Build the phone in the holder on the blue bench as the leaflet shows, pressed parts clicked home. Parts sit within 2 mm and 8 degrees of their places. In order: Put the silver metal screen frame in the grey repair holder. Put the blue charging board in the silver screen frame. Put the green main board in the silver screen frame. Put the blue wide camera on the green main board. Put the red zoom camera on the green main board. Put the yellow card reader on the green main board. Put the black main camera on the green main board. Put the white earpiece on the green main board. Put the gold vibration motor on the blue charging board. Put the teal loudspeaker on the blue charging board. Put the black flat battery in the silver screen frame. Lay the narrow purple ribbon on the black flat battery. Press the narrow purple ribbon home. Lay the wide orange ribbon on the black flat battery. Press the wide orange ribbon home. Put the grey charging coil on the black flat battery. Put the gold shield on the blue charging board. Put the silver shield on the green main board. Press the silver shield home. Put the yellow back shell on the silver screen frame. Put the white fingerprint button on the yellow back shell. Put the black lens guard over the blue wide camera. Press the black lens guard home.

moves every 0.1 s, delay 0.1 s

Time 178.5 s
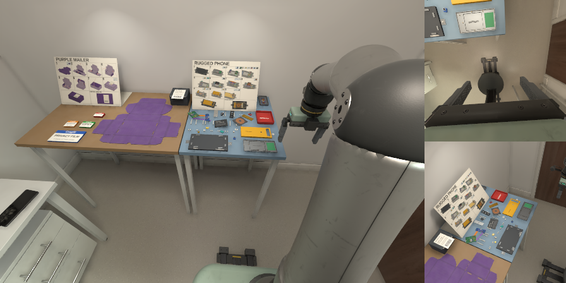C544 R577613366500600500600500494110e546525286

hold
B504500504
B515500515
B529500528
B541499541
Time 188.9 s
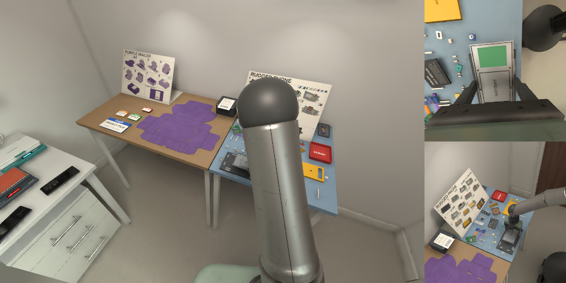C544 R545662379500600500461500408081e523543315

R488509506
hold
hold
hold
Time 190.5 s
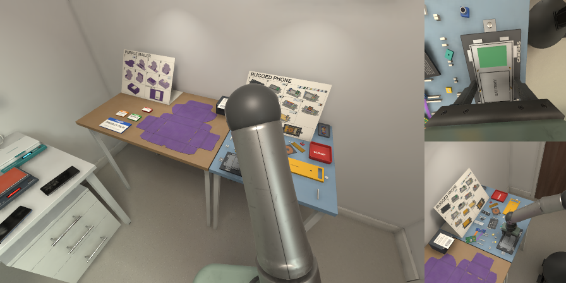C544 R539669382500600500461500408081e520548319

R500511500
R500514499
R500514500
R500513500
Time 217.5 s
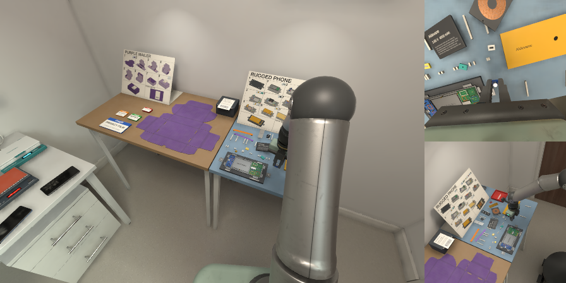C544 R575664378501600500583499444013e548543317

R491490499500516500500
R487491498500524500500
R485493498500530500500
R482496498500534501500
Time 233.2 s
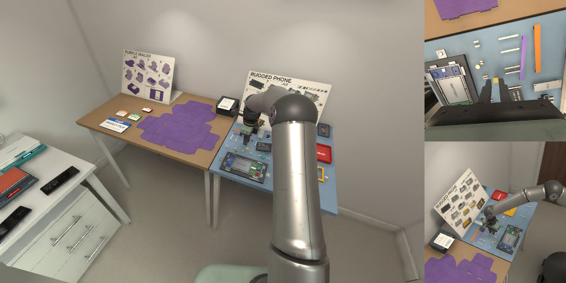C544 R544662413499600500549500587016e546560333

R509519495
R507520496
R503515498
R500510500
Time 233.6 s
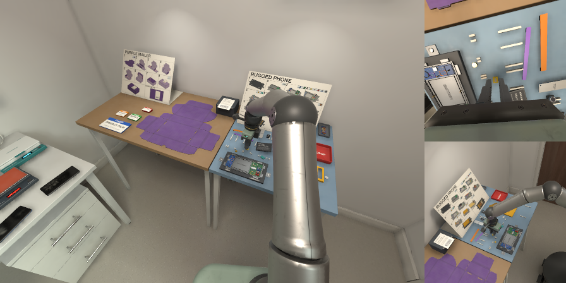C544 R547668411500600500549500587016e547562334

R500506500
hold
hold
hold
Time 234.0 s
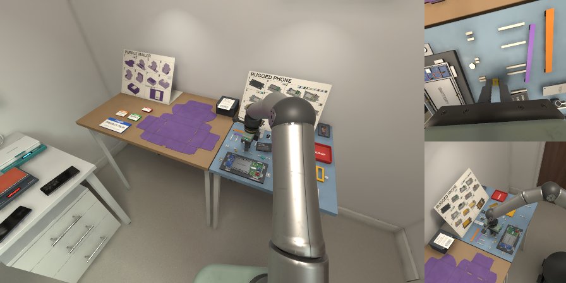C544 R547671411500600500549500587016e547563335

R500500500500501500491
hold
R500500500500500500500
hold
R500499500
R500496500
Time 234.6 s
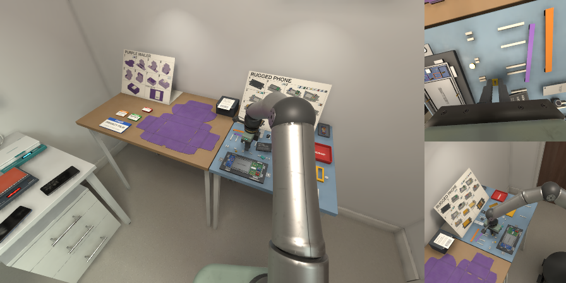C544 R547671411500600500550500587012e547563335

R500492500
R500488500
R500486500
R500487500
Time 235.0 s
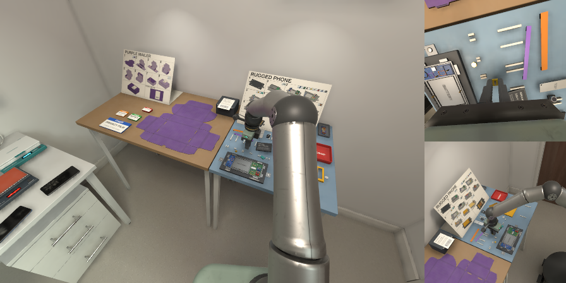C544 R547666411500600500550500587012e547561333

R500491500
hold
R500499500
hold
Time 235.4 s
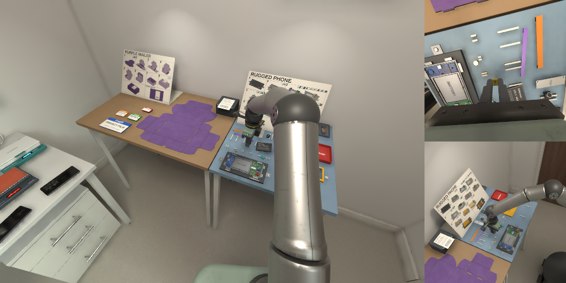C544 R547664411500600500550500587012e547560332

hold
R500494490500499500500
R500489478500498500500
R500489468500497500500
R500494461500496500500
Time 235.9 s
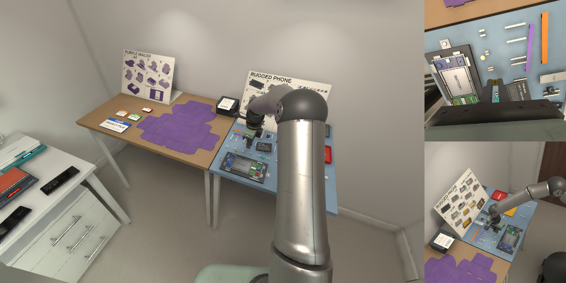C544 R547661405500600500548499588012e548555329

R500497456499496500500
R500499453499496500500
R500502455499497500500
R500504458499497500500
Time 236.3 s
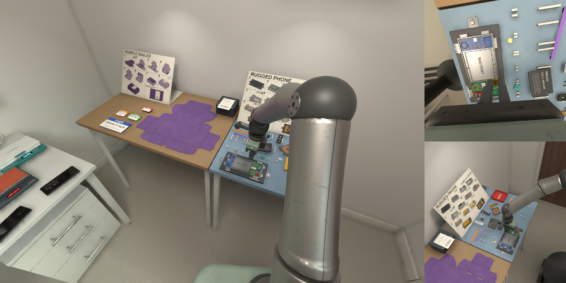C544 R547660385500600500543500590012e548543317

R500508466500497500500
R500510474500498500500
R500507486
R500502496
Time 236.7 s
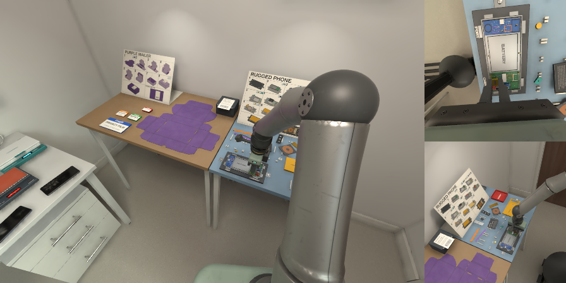C544 R547663371500600500539500592012e549538310

hold
hold
R500502501
R500504501
R500506500
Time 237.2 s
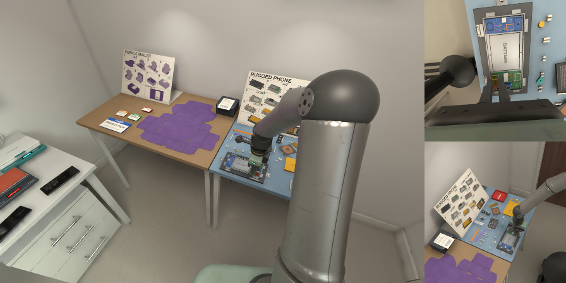C544 R547664371500600500539500592012e549538310

R500508500
R500507500
R500504500
R500505500
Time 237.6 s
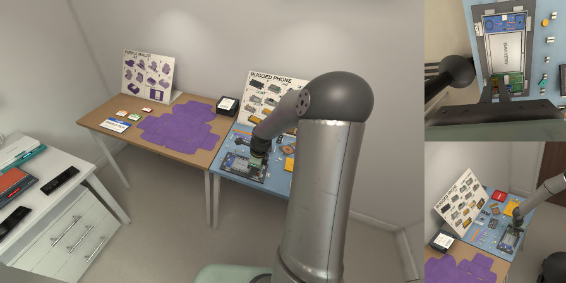C544 R547667371500600500539500592012e549539312

R500507500
R500509500
R500511500
R500512500
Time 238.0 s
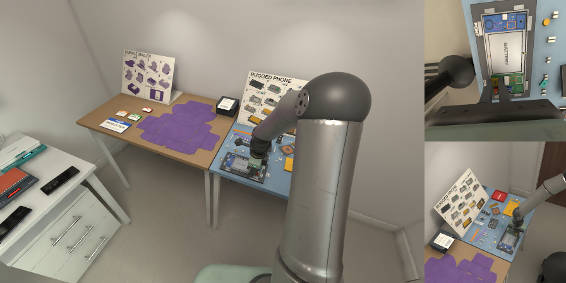C544 R547668371500600500539500592012e549540313

R500510500
R500506500
R500501500
R500499500
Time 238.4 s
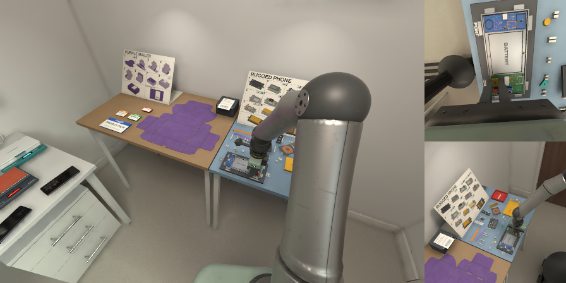C544 R547668371500600500539500592012e549540313

R500498500
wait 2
R500499500
R500500499500500500510
R500501499500500500504
R499501497
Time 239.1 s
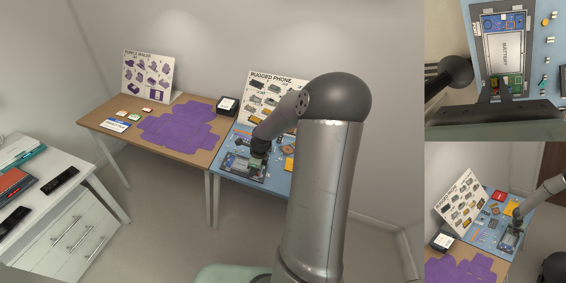C544 R547668371500600500539500592018e549540312

hold
R500500500
R500497500
R500492500
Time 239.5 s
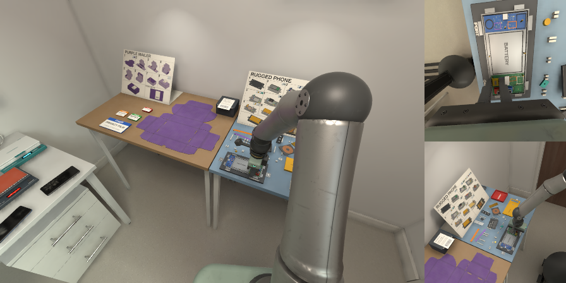C544 R547667371500600500539500592016e549539312

R500488500
R502487504500500500511
R512488526
R523491549500500499500
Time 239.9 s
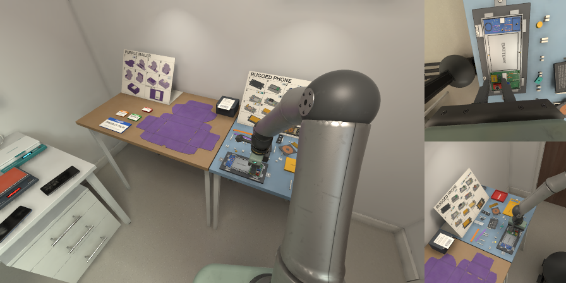C544 R548662373500600500539500592027e549538310

R528495559
R528497558
R527498556500500499500
R526499554500501499500
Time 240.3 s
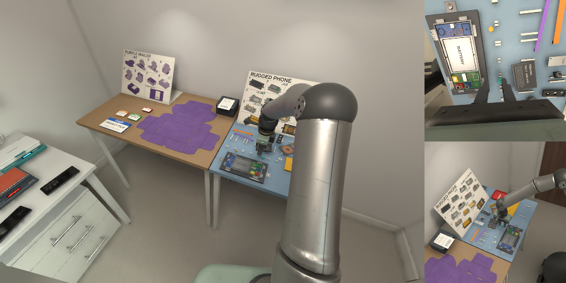C544 R560660398501600499540500592027e554549322

R524500551
R523501548500500499500
R520501543
R518502539
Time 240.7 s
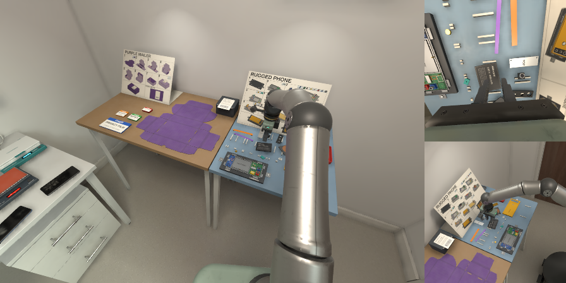C544 R571659423503600498540501592027e559573338

R516502533
R512503527
R507503518
hold
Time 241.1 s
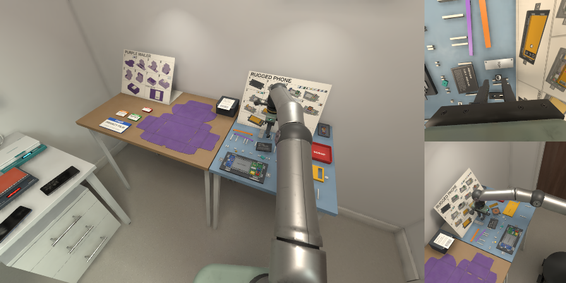C544 R577660434503600498540501592027e560591345

R501500502
R501499500500501499500
hold
R499500500500500500500
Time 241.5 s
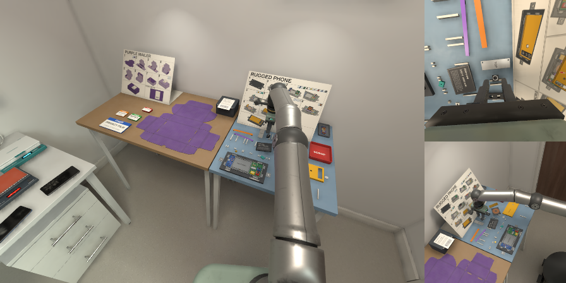C544 R577661435503600498541500591027e560596347

R500506500501500500500
R500516501502502500500
R500519501502502499500
R500517501
